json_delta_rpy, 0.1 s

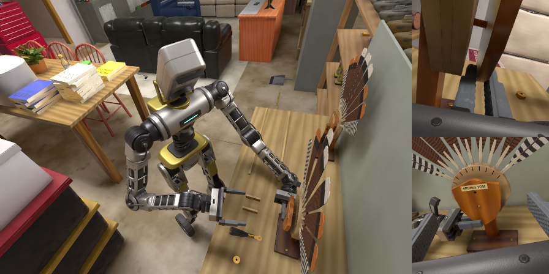R 479 -85 289, 75 65 -9, 65 -76 0, 110. L 596 63 134, 44 -89 7, -90 -44 1, 12. Base. Camera 686 -357 1015, -57 42 -71, 67 73 -10

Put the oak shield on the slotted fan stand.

{"left": {"position": {"x": 3.5, "y": 2.0, "z": 0.0}, "grip": 0.00}}
